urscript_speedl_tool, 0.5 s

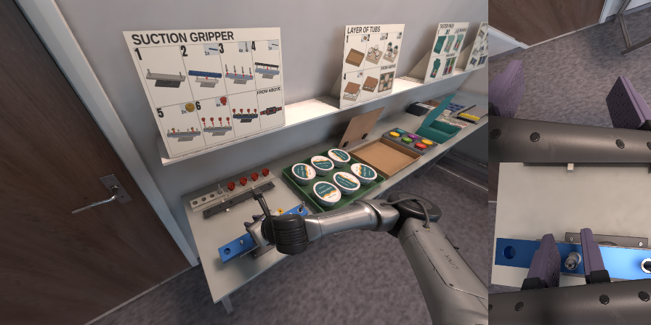R 30 505 262, -44 75 50, 75 0 66, 26. L -471 270 -147, -21 79 58, 97 22 6, 94. Base. Head -24 42. Camera 640, 0 67 75, 100 0 0

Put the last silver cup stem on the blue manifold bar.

speedl(in_tool([0.090, 0.022, 0.084, 0.01, 0.04, -0.01]), a=5) # right
rq_move(184) # right
speedl(in_tool([0.000, 0.000, 0.000, 0.00, 0.00, 0.00]), a=5) # left
rq_move(0) # left
set_base([0.000, 0.000, 0.000])
set_head([0.00, 0.00])
